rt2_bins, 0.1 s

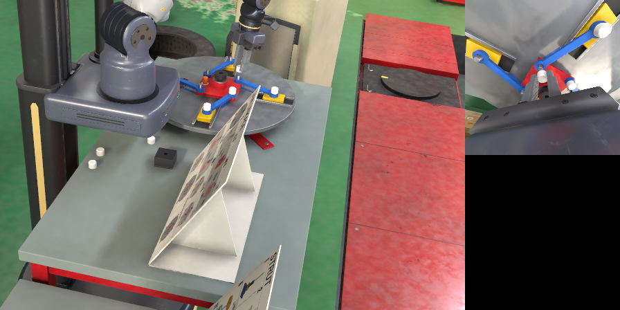R 306 344 124, -10 -10 -99, 76 -65 -1, 20. Base. Camera 546 -1459 1011, -11 82 -56, 98 19 9

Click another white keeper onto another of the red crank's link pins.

0 128 128 126 128 128 128 255 128 128 128
